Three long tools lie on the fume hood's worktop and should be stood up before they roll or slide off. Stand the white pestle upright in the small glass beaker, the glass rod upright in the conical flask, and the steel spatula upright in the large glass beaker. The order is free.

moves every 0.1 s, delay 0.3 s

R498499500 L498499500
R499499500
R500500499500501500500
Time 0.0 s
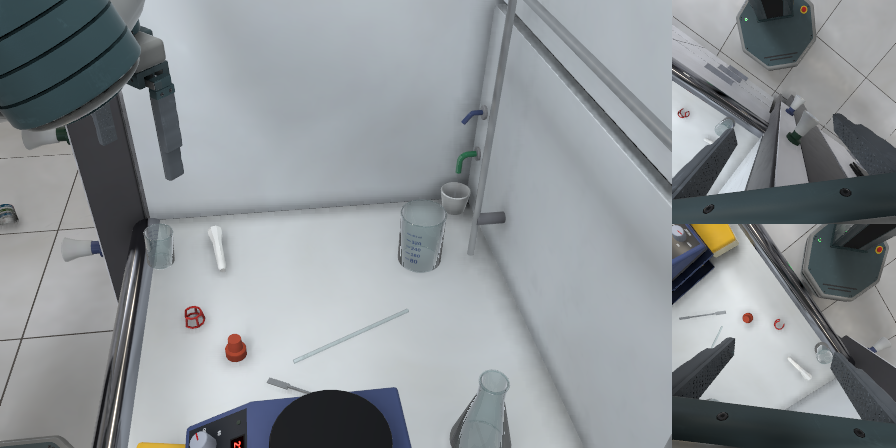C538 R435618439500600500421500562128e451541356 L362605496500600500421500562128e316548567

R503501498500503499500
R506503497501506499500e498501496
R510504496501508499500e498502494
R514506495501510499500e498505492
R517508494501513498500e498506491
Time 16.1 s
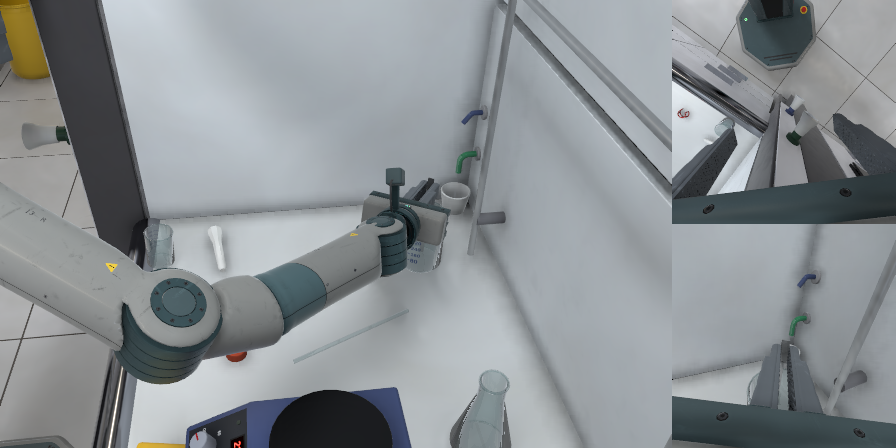C538 R543666488537526589592501461027e455629373 L362605496499600500421500562128e316548567

hold
hold
hold
hold
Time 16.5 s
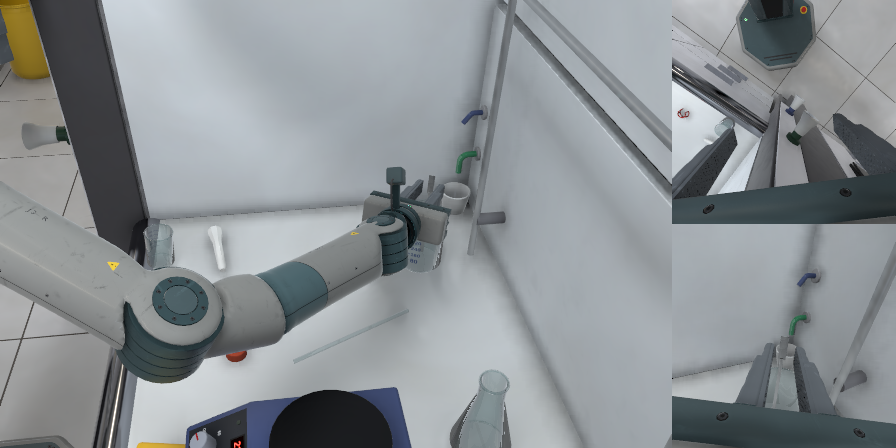C538 R543665488538526589592500461027e455629373 L362605496499600500421500562128e316548567

R495496495498500501517
R489494490495499502500
R479491484491498504500
R466492482487495505500
R452495481484492506500
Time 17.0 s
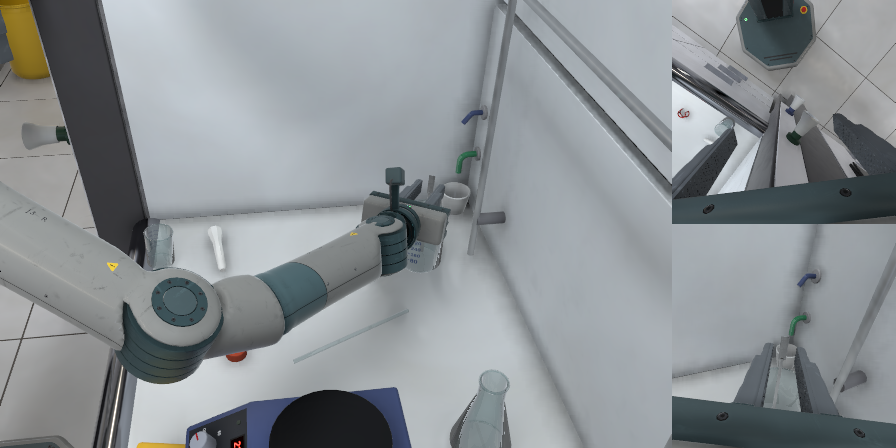C538 R542665487537528588592500461044e456626371 L362605496499600500421500562128e316548567

R441500482482489506500
R433505484481487506500
R428508487481485506500
R426510490481484505500
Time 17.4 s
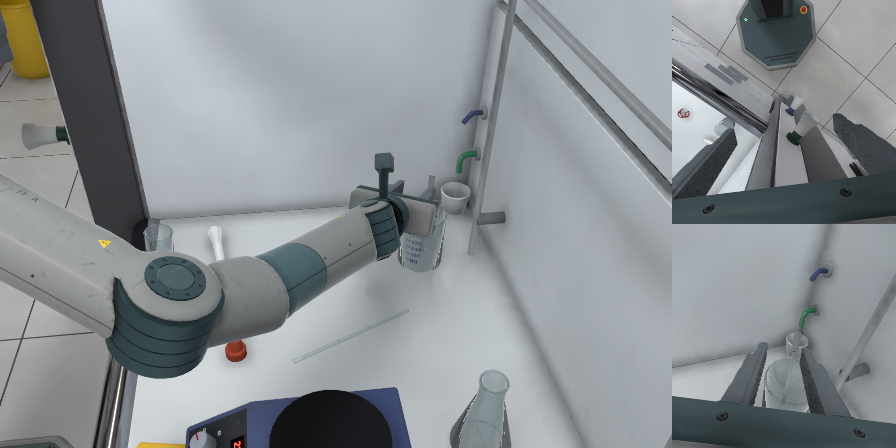C538 R532663483531541586594500466044e459607360 L362605496499600500421500562128e316548567

R425511492481484504500
R426513494481484503500
R426514495481485502500
R426516497481485502500
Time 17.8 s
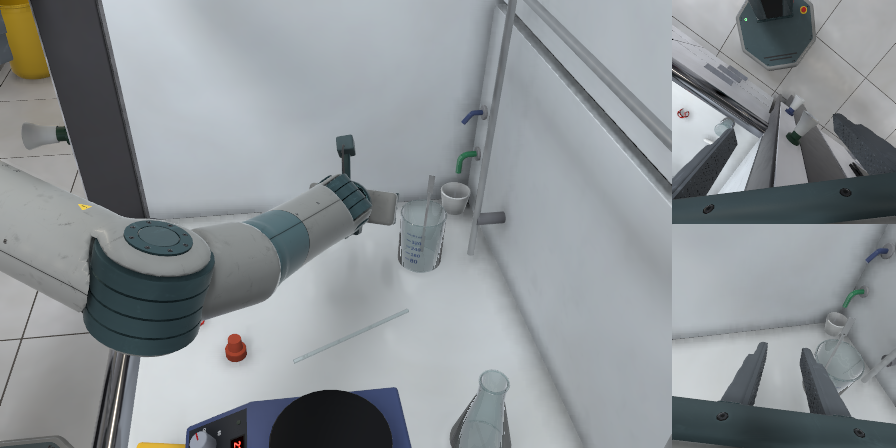C538 R509666478515559579598500481044e459596355 L362605496499600500421500562128e316548567

R427516498480485501500
R428518498480486500500e508507519
R430519498479486499500e510509524
R433520498479487498500e512511531
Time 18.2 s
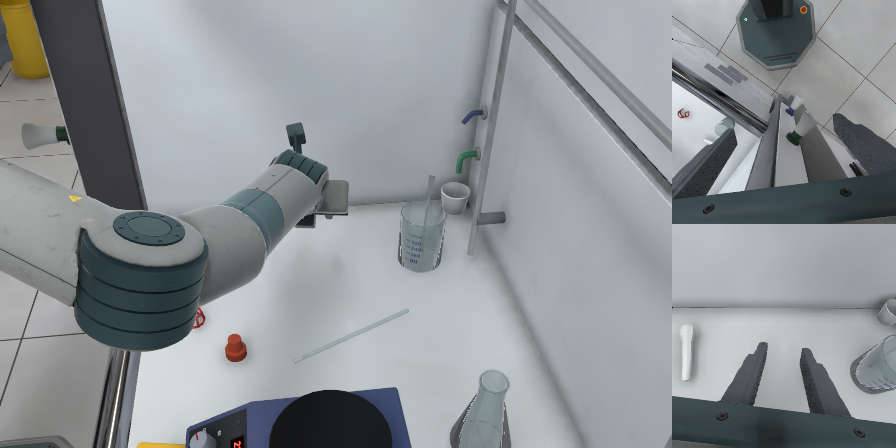C538 R483672476500577564600500500044e459595355 L362605496499600500421500562128e316548567

R437521498479487498500
R446521498481489497500
R457520498483490497500
R471516498486492497500
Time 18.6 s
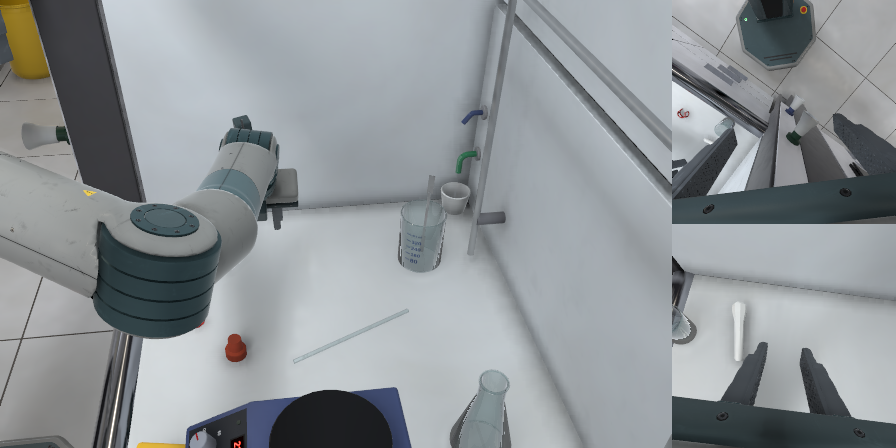C538 R461679475494589544599500515044e462598363 L362605496499600500421500562128e316548567

R482512498489494498500
R491507498
hold
hold
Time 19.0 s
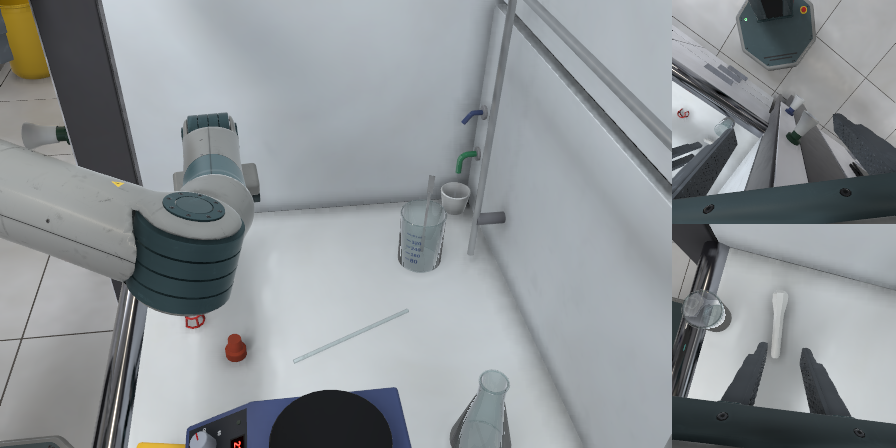C538 R450684475493595529597500524044e465602374 L362605496499600500421500562128e316548567

hold
hold
hold
R499500501
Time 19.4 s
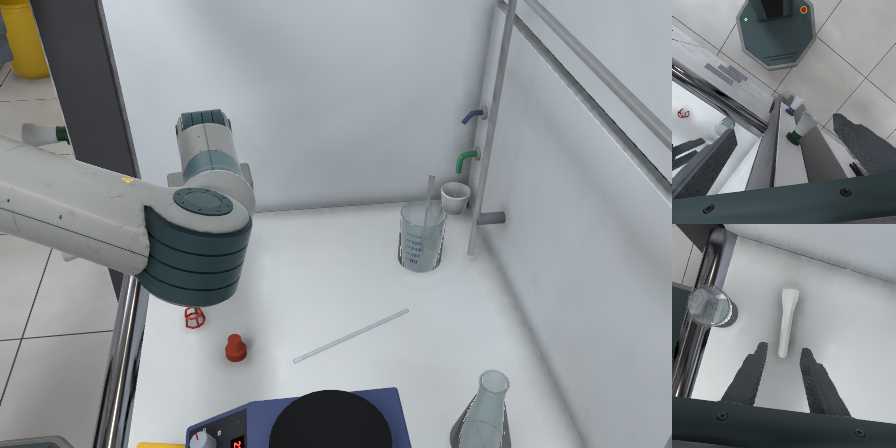C538 R449686475493597525597500526044e465603375 L362605496499600500421500562128e316548567

hold
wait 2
R498499500
hold
hold
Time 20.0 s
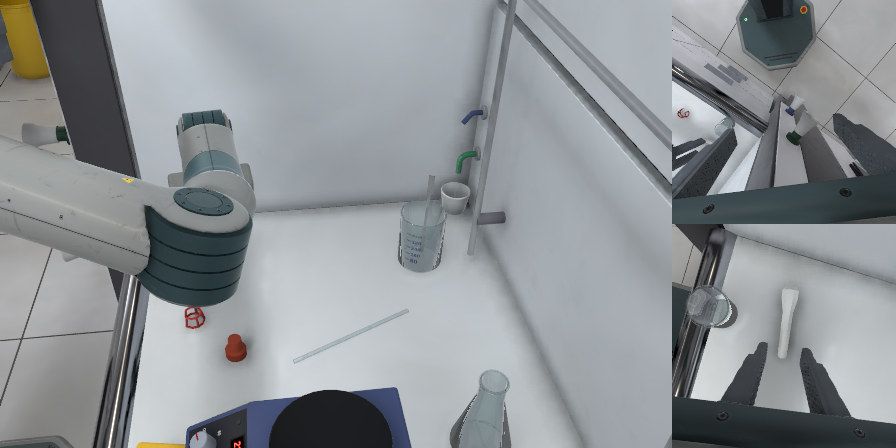C538 R449686475493597525597500526044e465603376 L362605496499600500421500562128e316548567

R498510501500499500500
R498521501
R498531502
R499532502
R499527501
R498519501
R498510500
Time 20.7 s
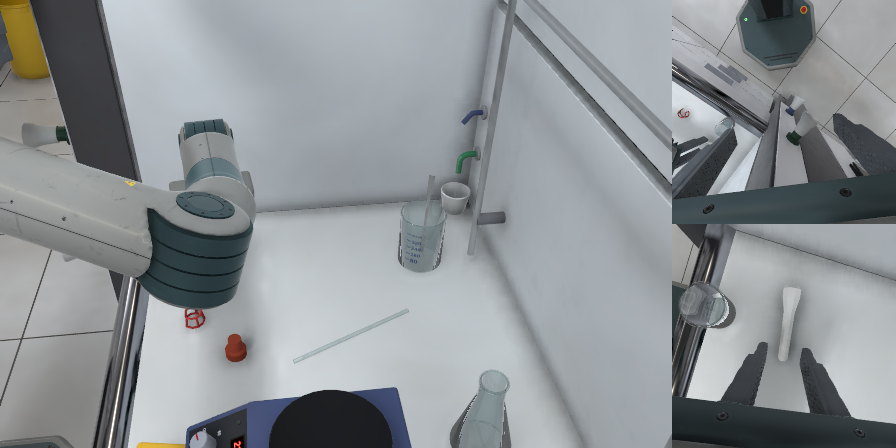C538 R449693475492597525596501527044e465607377 L362605496499600500421500562128e316548567

hold
hold
hold
R499499500500500499460
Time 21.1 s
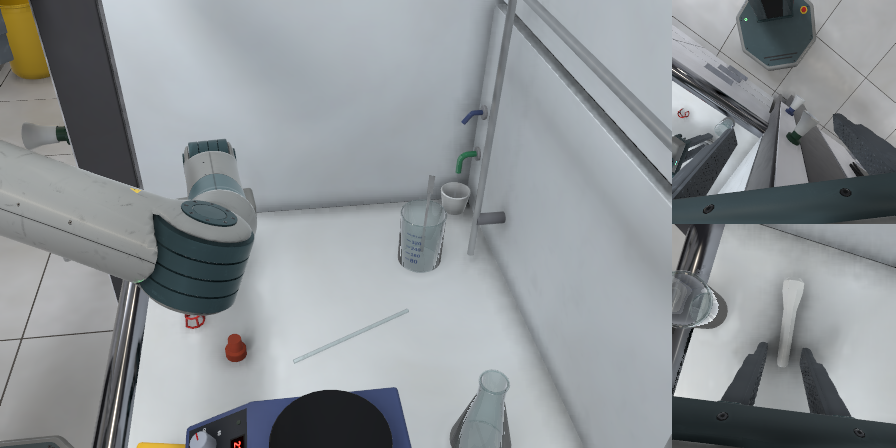C538 R449700476493597525596501527044e464610378 L362605496499600500421500562128e316548567

R499499500500500499460
R499499500500500500474
R499499500500500500500
hold
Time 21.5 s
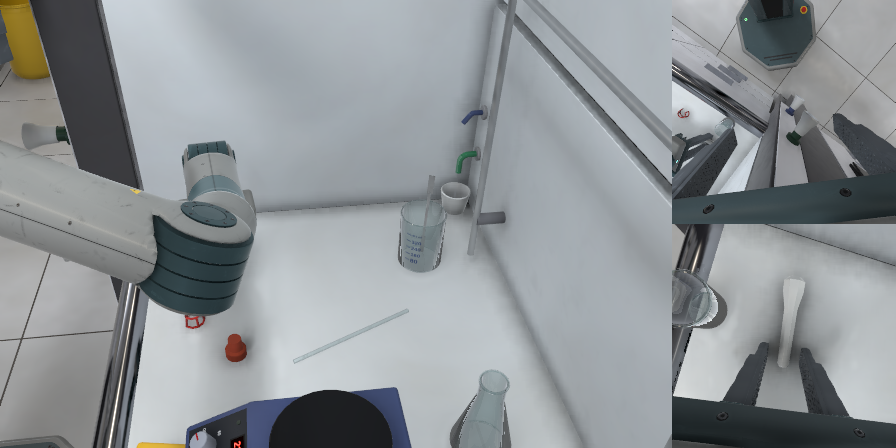C538 R449700476493597525596500527016e464610378 L362605496499600500421500562128e316548567

hold
R499496500499502499500
R499493499497504499500
R498487499494508498500
R498483498492512498500
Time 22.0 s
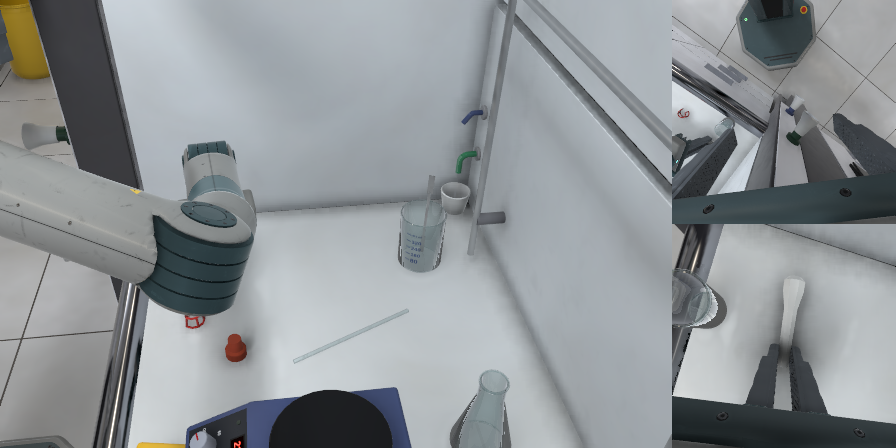C538 R449700476493597525596500526015e464610378 L362605496499600500421500562128e316548567

R497478497490516498500
R496475497488518499500
R494474496486520500500
R493474496486520500500
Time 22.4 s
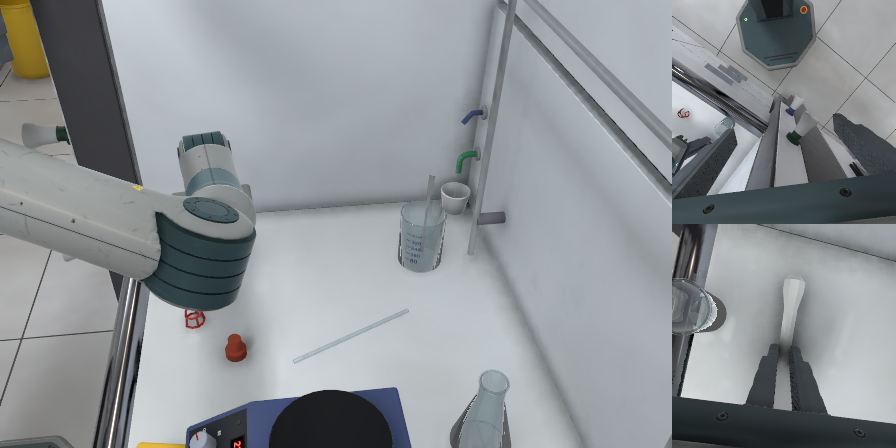C538 R449695475498598518599500515015e465609382 L362605496499600500421500562128e316548567

R491475496486521501500e505495532
R490475496486521501500e505493531
R489475497486521502500
R488475497486521503500
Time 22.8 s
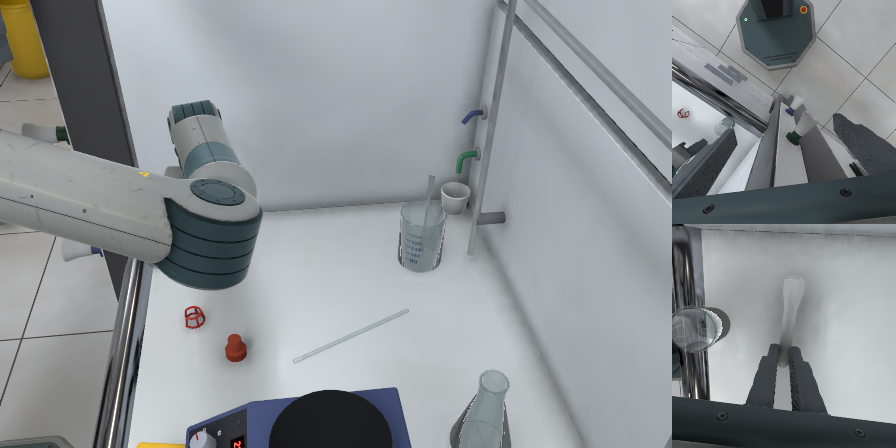C538 R447688474500600505600500495015e467608390 L362605496499600500421500562128e316548567

R488476497486520504500
R487477497486520505500
R486477497486520506500
R486478498487521506500
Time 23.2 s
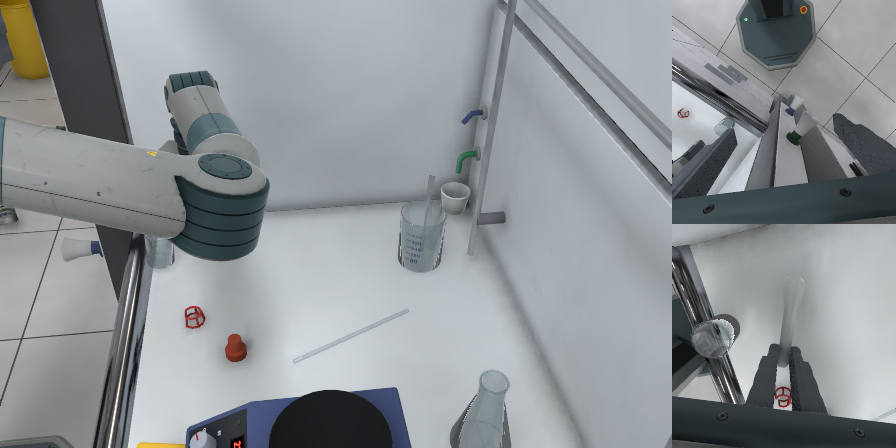C538 R444680473496599488595500468015e468606399 L362605496499600500421500562128e316548566

R486478498487521507500
R486479498488520508500
R485479499488520509500
R485479499489520510500
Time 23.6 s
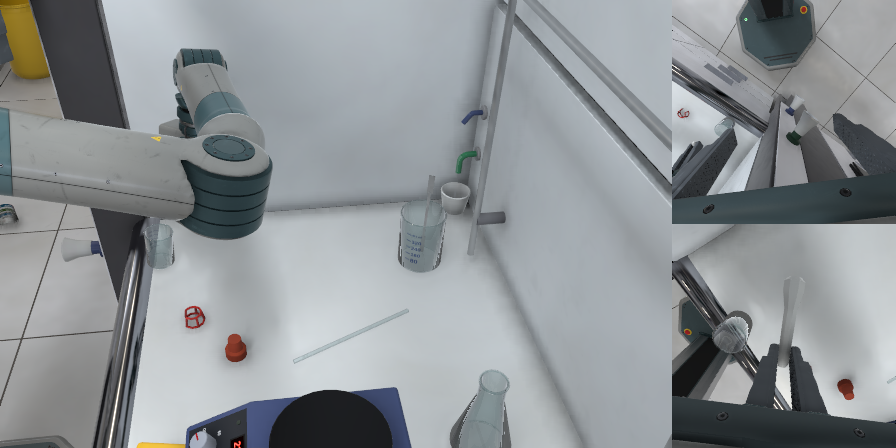C538 R440674472486596476586500450015e468605406 L362605496499600500421500562128e316548566

R485480500489520510500
R485481500490520511500
R485481501490520511500
R485482501491520512500
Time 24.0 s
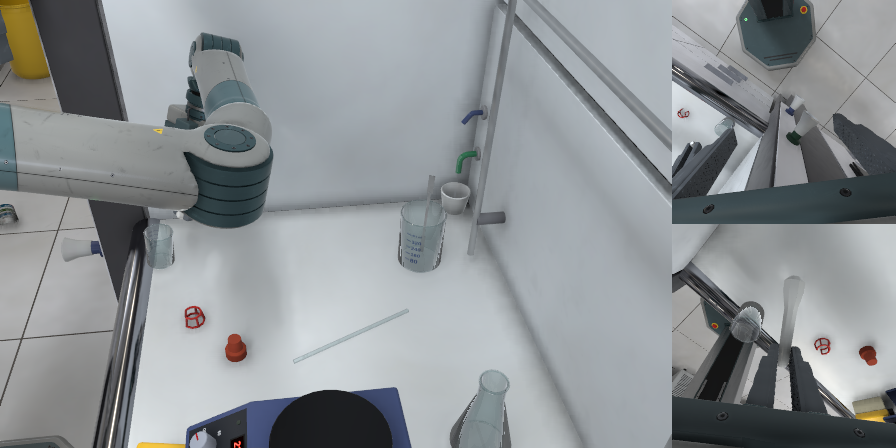C538 R436666472468589469570500429015e468604409 L362605496499600500421500562128e316548566

R485482502491520513500
R485483502492520513500
R486484503493520514500
R487485504494520514500
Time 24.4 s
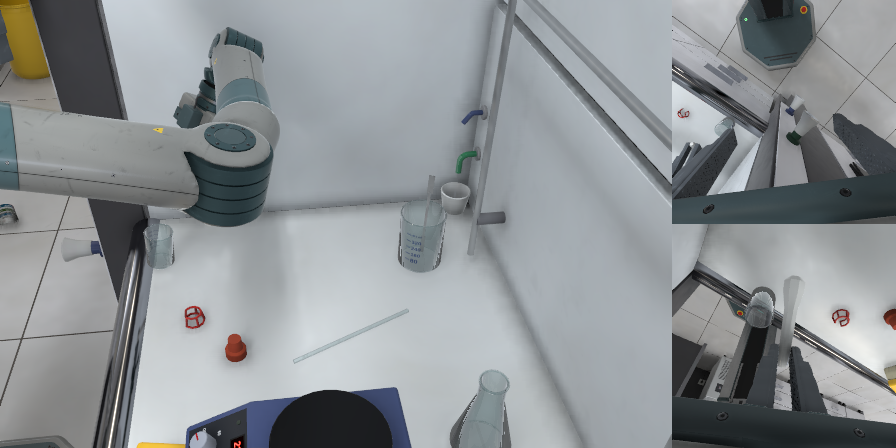C538 R432661472452582468555500416015e468605408 L362605496499600500421500562128e316548566

R487486505495520515500
R488486505496520515500
R488487505497520515500
R489488505497520515500
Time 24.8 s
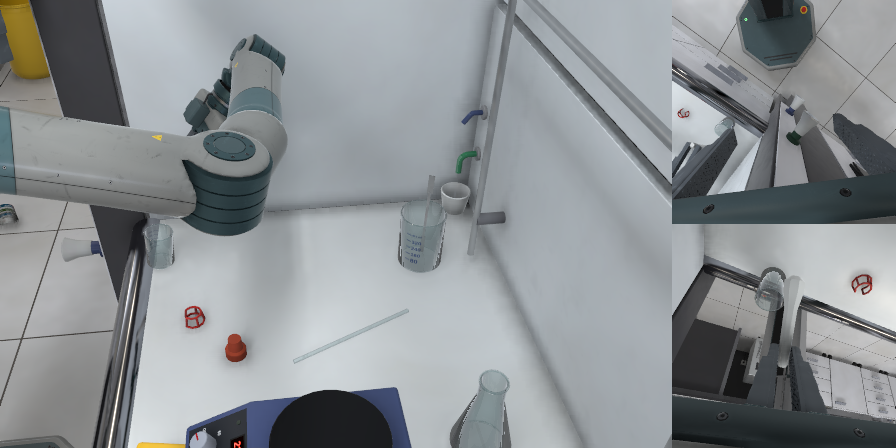C538 R428656473433570475535500406015e468606404 L362605496499600500421500562128e316548566

R490490505498520515500
R490492506499521515500
R491493506500521515500
R492495506501520515500
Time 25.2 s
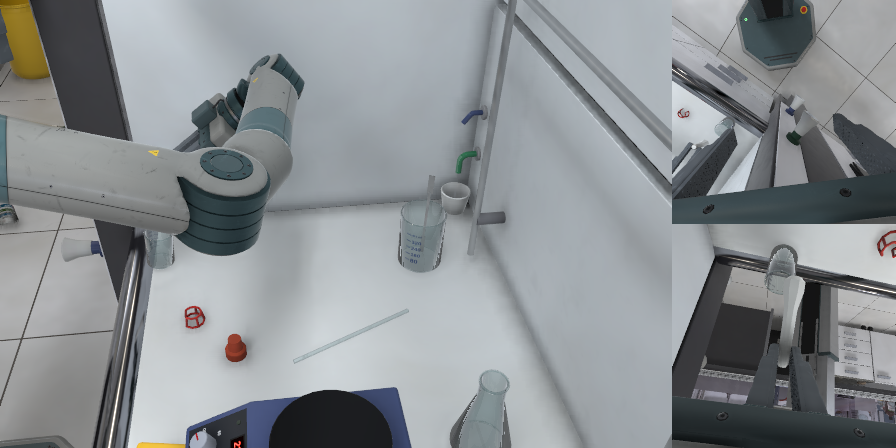C538 R424652475417555492510500400015e467608397 L362605496499600500421500562128e316548566

R494498506502520515500
R495500507502520515500
R496502506503520514500
R497504505503518512500
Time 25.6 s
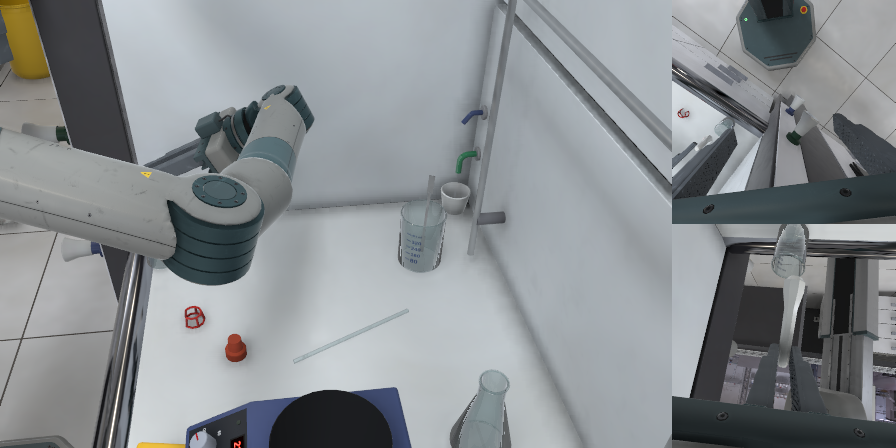C538 R422651477409540512487500401015e466611387 L362605496499600500421500562128e316548567

R498506504503515510500
R499505503503511507500
R499504502502507504500
hold
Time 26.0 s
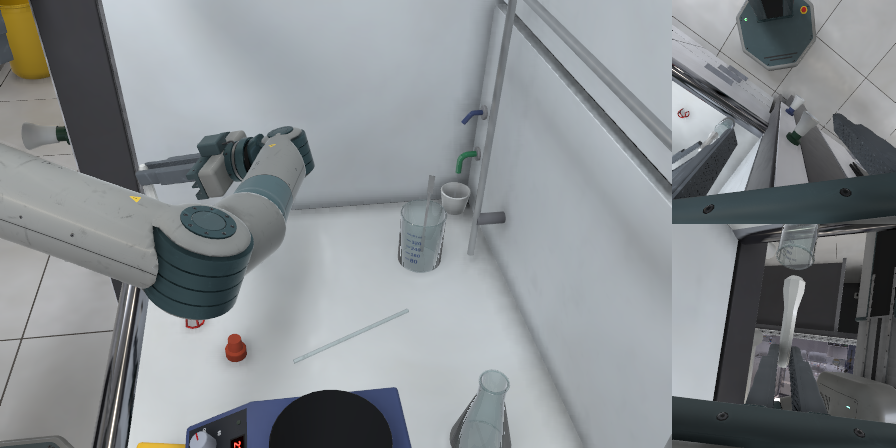C538 R421652479409527530469500405015e463613377 L362605496499600500421500562128e316548567

hold
hold
hold
hold
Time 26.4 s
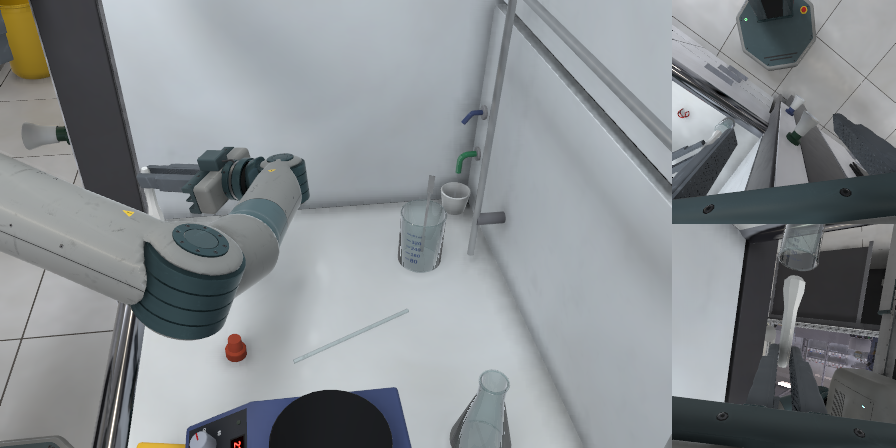C538 R421654480410522538461500408015e462614375 L362605496499600500421500562128e316548567

hold
R498498500
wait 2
R498504499
R497511499
R497521499500500501500
R497529499e498512509
R497536499
